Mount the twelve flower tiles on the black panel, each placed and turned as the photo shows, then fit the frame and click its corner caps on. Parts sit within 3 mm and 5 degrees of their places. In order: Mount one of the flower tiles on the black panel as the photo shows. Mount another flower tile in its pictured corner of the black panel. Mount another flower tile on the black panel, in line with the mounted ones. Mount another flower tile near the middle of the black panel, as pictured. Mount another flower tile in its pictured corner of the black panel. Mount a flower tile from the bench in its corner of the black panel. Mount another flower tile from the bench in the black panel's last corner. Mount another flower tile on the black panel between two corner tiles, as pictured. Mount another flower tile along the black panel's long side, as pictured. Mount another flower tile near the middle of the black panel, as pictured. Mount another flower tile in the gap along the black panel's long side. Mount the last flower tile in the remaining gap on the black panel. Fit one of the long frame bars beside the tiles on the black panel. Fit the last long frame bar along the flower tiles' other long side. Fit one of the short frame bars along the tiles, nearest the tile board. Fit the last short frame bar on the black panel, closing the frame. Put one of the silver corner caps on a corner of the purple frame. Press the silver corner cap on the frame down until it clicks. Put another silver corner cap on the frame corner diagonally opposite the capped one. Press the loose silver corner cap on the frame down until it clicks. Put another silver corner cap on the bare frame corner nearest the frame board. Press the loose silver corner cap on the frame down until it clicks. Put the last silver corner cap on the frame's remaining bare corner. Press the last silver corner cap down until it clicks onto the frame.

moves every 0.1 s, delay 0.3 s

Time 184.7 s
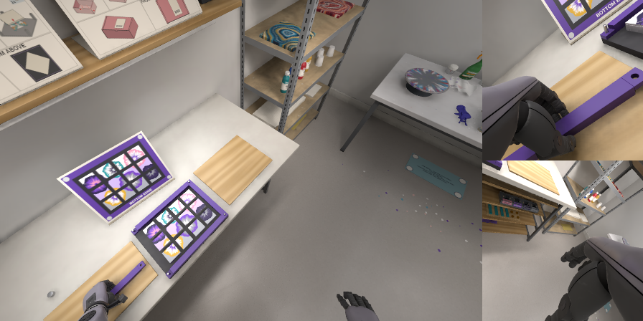C557 R580691232516599497502503600096t515488623i526605624m505606625r484606622l460602603e557626132 L377730247500600500576500435021t515472625i522436626m505436626r489460566l473462559e396627171

Lt504469486i499515494m500514493
Lt504469487i499517494m500516493r500500497
Lr500500497l500500498
Ll500500498
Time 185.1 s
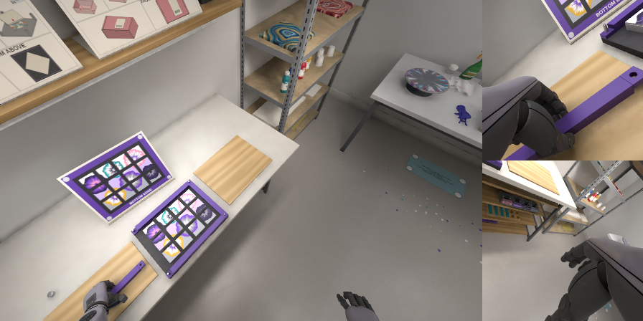C557 R580691232516599497502503600096t515488623i526605624m505606625r484606622l460602603e557626132 L377730247500600500576500435018t515469624i522436625m505436625r489460563l473462556e396627171

L500498500m500516493r500500497l500500498
L500492500l500499498
L499485500
L500476500r500499498l500499498
L501469501500499500500
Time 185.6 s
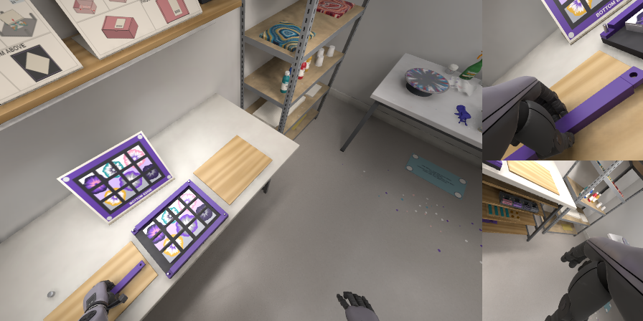C557 R580691232516599497502503600096t515488623i526605624m505606625r484606622l460602603e557626132 L377730247500600500576500435018t515469624i522436625m505436625r489460559l473462554e395626171

L504472506500493500500
L509480513500485500500r500499499l500499499
L517490523501473500500
L522497530500464500500
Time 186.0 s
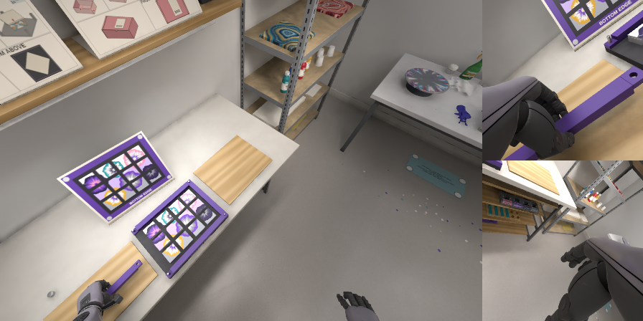C557 R580691232516599497502503600096t515488623i526605624m505606625r484606622l460602603e557626132 L377719247500600500577500436018t515469624i522436625m505436625r488459557l473461552e390619168

L528500535500458500500
L529500537500455501500
L530500538499454501500
L530500539499454501500
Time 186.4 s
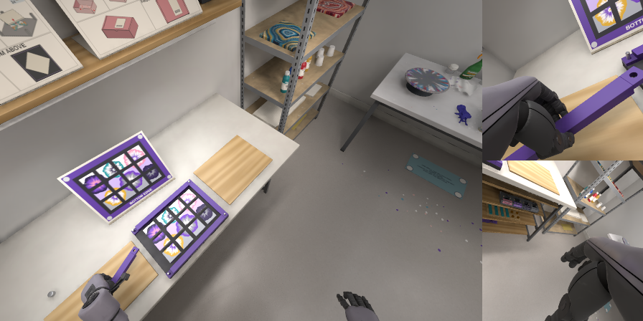C557 R580691232516599497502503600096t515488623i526605624m505606625r484606622l460602603e557626132 L384715257500600501596500473018t515469624i522436625m505436625r488458556l472460551e405636178

L529500538499455501500
L525500534499458500500
L520500528499467500500
L515502520499476500500
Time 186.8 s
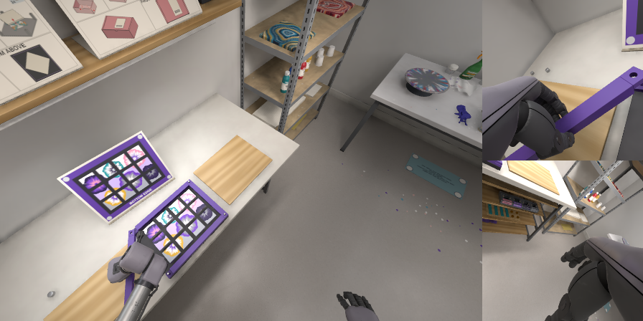C557 R580691232516599497502503600096t515488623i526605624m505606625r484606622l460602603e556626132 L396715273499600500593501538018t515469624i522436625m505436625r488458556l472460551e422651206

L508509510499487500500
L503514504500495500500
L500513500
L500511500
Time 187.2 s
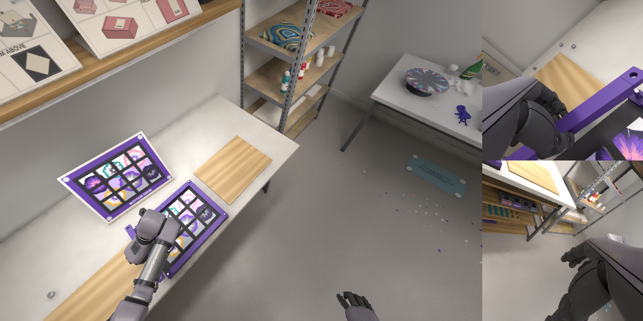C557 R580691232516599497502503600096t515488623i526605624m505606625r484606622l460602603e557626132 L404716283499600499568502573018t515469624i522436625m505436625r488458556l472460551e427652223

hold
L500502500
hold
hold
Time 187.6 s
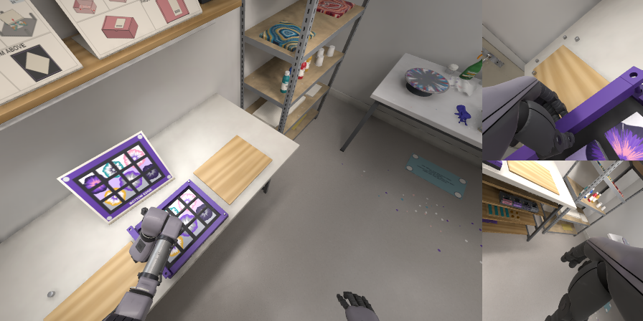C557 R580691232516599497502503600096t515488623i526605624m505606625r484606622l460602603e557626132 L404721283499600498567502574018t515469624i522436625m505436625r488458556l472460551e428652225

hold
L500501500501500500500
L500503500
L500504500
L500504500
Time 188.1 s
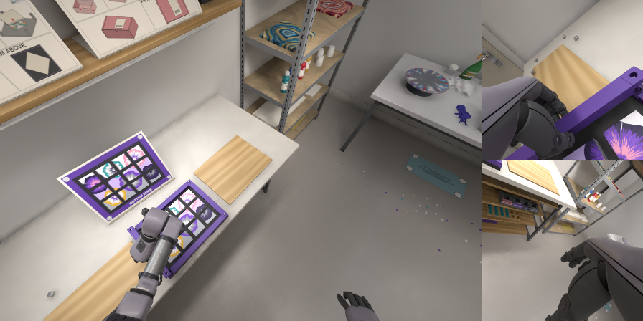C557 R580691232516599497502503600096t515488623i526605624m505606625r484606622l460602603e557626132 L404722283499600499567501574018t515469624i522436625m505436625r488458556l472460551e428652225

L500504500
L500504500
L500504500
L500504500
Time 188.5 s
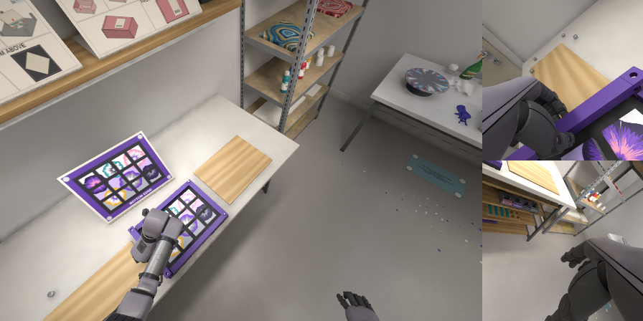C557 R580691232516599497502503600096t515488623i526605624m505606625r484606622l460602603e557626132 L404724283499600499567501574018t515469624i522436625m505436625r488458556l472460551e428652225

hold
hold
hold
L500501500
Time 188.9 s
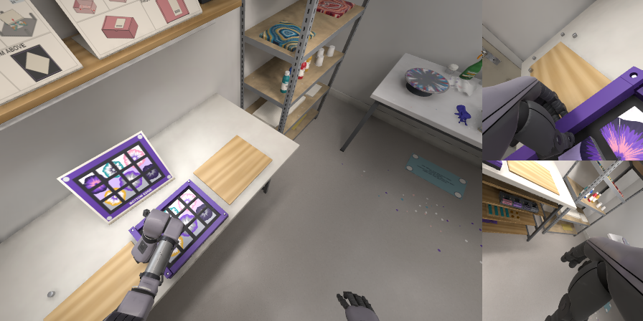C557 R580691232516599497502503600096t515488623i526605624m505606625r484606622l460602603e557626132 L404725283499600499567501574018t515469624i522436625m505436625r488458556l472460551e429652226

L500502500501499499500
L500502500
L499502500
L500502500
L500502500
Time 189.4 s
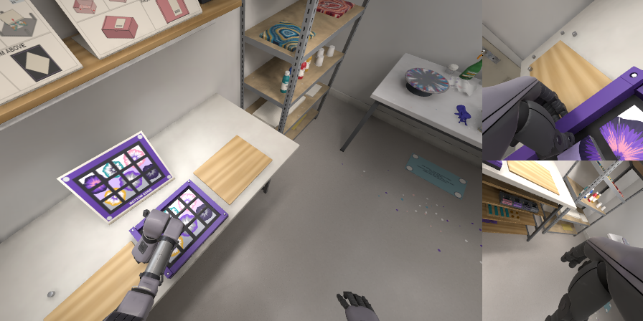C557 R580691232516599497502503600096t515488623i526605624m505606625r484606622l460602603e557626132 L404726283500600500566500575018t515469624i522436625m505436625r488458556l472460551e429652225

L500503499
L500503499
L500502500t502483495i499508498m500508497
L500502500t500499500i500499500m500501500
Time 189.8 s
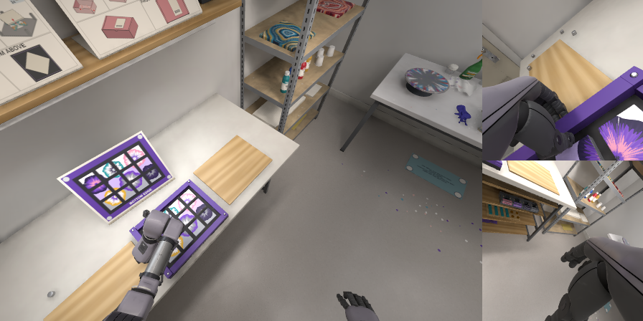C557 R580691232516599497502503600096t515488623i526605624m505606625r484606622l460602603e557626132 L404727283500600500566500575018t515469624i522436625m505436625r488458556l472460551e429652226

Lt500501500m500499500
L500501499i500499500
Lt500501500i500499500m500499500
L500501500m500499500
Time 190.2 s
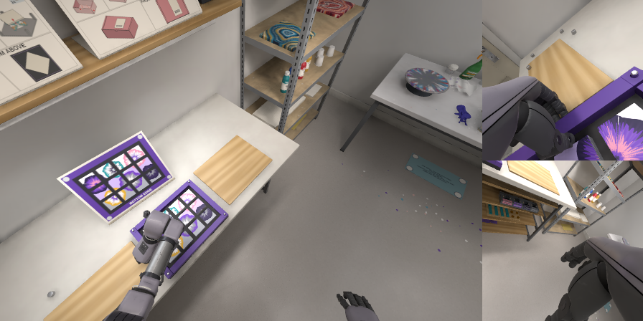C557 R580691232516599497502503600096t515488623i526605624m505606625r484606622l460602603e557626132 L404728283500600500566500575020t515470624i522435625m505435625r488458556l472460551e429652226

Lt500503500i500498500m500498500
Li500499500
Lt500503499i500501500m500499500
L501497500i500501500
L501490500t501503500
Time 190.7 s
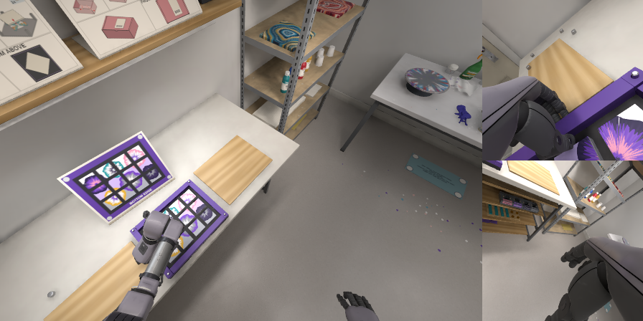C557 R580691232516599497502503600096t515488623i526605624m505606625r484606622l460602603e557626132 L404728283500600501566499575023t514472624i522433625m505433625r488458556l472460551e429652226

L498481500t500506500i500498500m500498500r500500501l500500501
L493474497500501500500i500497500r500501505l500501504
L483475489500503500500t500503500i500497500m500498500r500502506l501502505
L471482481500504501500t500500501i500498500r500502506l501502506
